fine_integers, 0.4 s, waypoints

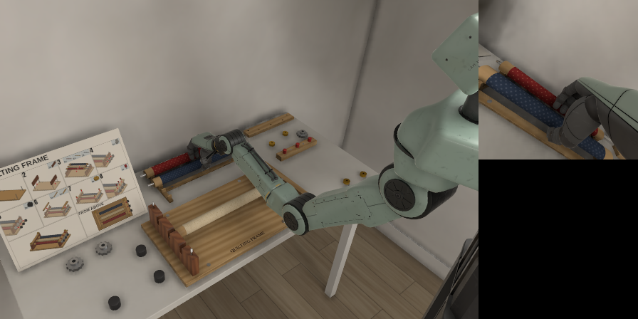R 821 -237 866, 24 -8 -97, 91 -32 25, 44, tips 19 25 148, 31 88 150, 8 88 150, -14 48 79. Base. Camera 55 718 1871, 41 -66 -63, -83 -55 4
82118,-23695,86628,23864,16915,2159,4385,1920,2505,14831,3069,8789,14984,773,8810,14962,-1358,4807,7948,0,0,0

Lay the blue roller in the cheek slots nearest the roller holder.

82473,-23786,85190,23795,16875,2157,4411,1932,2567,14832,3066,8750,14980,769,8792,14957,-1360,4805,7957,-20,0,5
